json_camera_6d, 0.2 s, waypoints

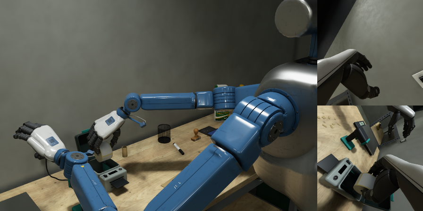R -268 207 1631, -25 73 64, -78 24 -58, 56, tips 22 27 176, 30 104 178, 6 104 178, -18 104 173, -39 101 155. L -512 156 1353, -73 25 63, 38 92 8, 79, tips 22 -16 177, 30 -116 178, 6 -117 178, -18 -118 173, -39 -121 155. Camera 945, -1 -94 -35
{"right": {"position": [-0.268, 0.207, 1.631], "rotation": [0.576, 0.642, -0.506, -0.777, 0.238, -0.583], "gripper": 0.056, "thumb": [0.022, 0.027, 0.176], "index": [0.030, 0.104, 0.178], "middle": [0.006, 0.104, 0.178], "ring": [-0.018, 0.104, 0.173], "little": [-0.039, 0.101, 0.155]}, "left": {"position": [-0.512, 0.156, 1.353], "rotation": [0.562, -0.301, 0.770, 0.380, 0.921, 0.083], "gripper": 0.079, "thumb": [0.022, -0.016, 0.177], "index": [0.030, -0.116, 0.178], "middle": [0.006, -0.117, 0.178], "ring": [-0.018, -0.118, 0.173], "little": [-0.039, -0.121, 0.155]}}

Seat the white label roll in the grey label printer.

{"right": {"position": [-0.273, 0.210, 1.631], "rotation": [0.583, 0.645, -0.494, -0.766, 0.235, -0.598], "gripper": 0.041, "thumb": [0.021, 0.038, 0.175], "index": [0.030, 0.096, 0.177], "middle": [0.006, 0.101, 0.177], "ring": [-0.017, 0.101, 0.172], "little": [-0.039, 0.101, 0.155]}, "left": {"position": [-0.512, 0.156, 1.354], "rotation": [0.563, -0.301, 0.769, 0.380, 0.921, 0.083], "gripper": 0.079, "thumb": [0.022, -0.017, 0.177], "index": [0.030, -0.116, 0.178], "middle": [0.006, -0.117, 0.178], "ring": [-0.018, -0.118, 0.173], "little": [-0.039, -0.121, 0.155]}}
